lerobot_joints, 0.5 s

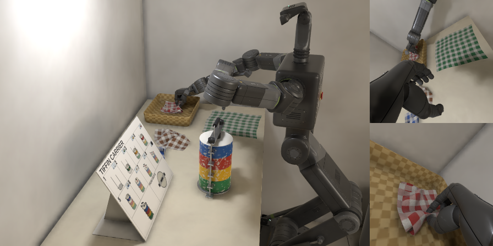R joints 80 37 -104 72 25 -49 91, 676 -288 35, 28 -9 -96, 91 -30 29, 0, tips 9 38 122, 17 51 124, 6 45 63, -10 43 56, -22 41 51. L joints 123 53 -107 137 94 -48 24, 311 81 251, 0 0 -100, -46 89 0, 59, tips 15 -10 124, 21 -84 125, 4 -84 125, -12 -85 121, -27 -87 109. Torso joints 297. Base. Camera -133 1654 954, 33 -83 -44, -93 -37 0
{"right_j1.pos": 79.9, "right_j2.pos": 36.9, "right_j3.pos": -104.2, "right_j4.pos": 71.9, "right_j5.pos": 25.3, "right_j6.pos": -48.6, "right_j7.pos": 91.1, "right_grip.pos": 0, "right_thumb_x.pos": 9.4, "right_thumb_y.pos": 38.3, "right_thumb_z.pos": 122.5, "right_index_x.pos": 16.9, "right_index_y.pos": 51.3, "right_index_z.pos": 124.1, "right_middle_x.pos": 6.3, "right_middle_y.pos": 45.0, "right_middle_z.pos": 63.0, "right_ring_x.pos": -10.0, "right_ring_y.pos": 43.2, "right_ring_z.pos": 56.1, "right_little_x.pos": -21.9, "right_little_y.pos": 41.5, "right_little_z.pos": 51.2, "left_j1.pos": 122.7, "left_j2.pos": 53.3, "left_j3.pos": -106.7, "left_j4.pos": 137.4, "left_j5.pos": 94.2, "left_j6.pos": -47.7, "left_j7.pos": 23.6, "left_grip.pos": 62, "left_thumb_x.pos": 15.0, "left_thumb_y.pos": -9.8, "left_thumb_z.pos": 124.4, "left_index_x.pos": 21.2, "left_index_y.pos": -84.3, "left_index_z.pos": 125.4, "left_middle_x.pos": 3.9, "left_middle_y.pos": -84.3, "left_middle_z.pos": 125.3, "left_ring_x.pos": -12.4, "left_ring_y.pos": -85.3, "left_ring_z.pos": 121.3, "left_little_x.pos": -27.0, "left_little_y.pos": -87.2, "left_little_z.pos": 109.0, "t1.pos": 296.7, "forward.pos": 0.0, "left.pos": 0.0, "turn_left.pos": 0.0}

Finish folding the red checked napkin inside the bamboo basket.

{"right_j1.pos": 80.0, "right_j2.pos": 36.9, "right_j3.pos": -104.2, "right_j4.pos": 71.9, "right_j5.pos": 25.3, "right_j6.pos": -48.6, "right_j7.pos": 91.1, "right_grip.pos": 35, "right_thumb_x.pos": 14.7, "right_thumb_y.pos": 14.2, "right_thumb_z.pos": 124.3, "right_index_x.pos": 15.0, "right_index_y.pos": 79.6, "right_index_z.pos": 125.7, "right_middle_x.pos": 6.3, "right_middle_y.pos": 44.0, "right_middle_z.pos": 73.8, "right_ring_x.pos": -9.9, "right_ring_y.pos": 40.9, "right_ring_z.pos": 61.8, "right_little_x.pos": -21.4, "right_little_y.pos": 39.2, "right_little_z.pos": 57.3, "left_j1.pos": 122.7, "left_j2.pos": 53.3, "left_j3.pos": -106.7, "left_j4.pos": 137.4, "left_j5.pos": 94.2, "left_j6.pos": -47.7, "left_j7.pos": 23.6, "left_grip.pos": 62, "left_thumb_x.pos": 15.0, "left_thumb_y.pos": -9.7, "left_thumb_z.pos": 124.4, "left_index_x.pos": 21.1, "left_index_y.pos": -83.8, "left_index_z.pos": 125.4, "left_middle_x.pos": 3.8, "left_middle_y.pos": -84.2, "left_middle_z.pos": 125.3, "left_ring_x.pos": -12.4, "left_ring_y.pos": -85.1, "left_ring_z.pos": 121.3, "left_little_x.pos": -27.3, "left_little_y.pos": -88.0, "left_little_z.pos": 109.2, "t1.pos": 296.7, "forward.pos": -0.1, "left.pos": 0.0, "turn_left.pos": 0.0}
